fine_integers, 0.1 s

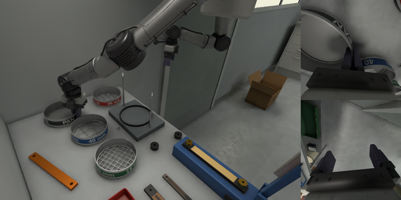R 239 -140 167, 0 0 -100, 0 -100 0, 94. L 547 368 34, 0 0 -100, -96 -26 0, 5. Base. Camera 25 907 593, 24 -79 -56, -94 -33 6
23950,-14033,16707,-31415,3,4,9400,54669,36780,3387,-24957,19024,51,498,0,0,0

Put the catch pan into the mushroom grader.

23950,-14029,16707,-31415,2,3,9400,54669,36780,4487,-24874,19133,50,0,1,-8,3
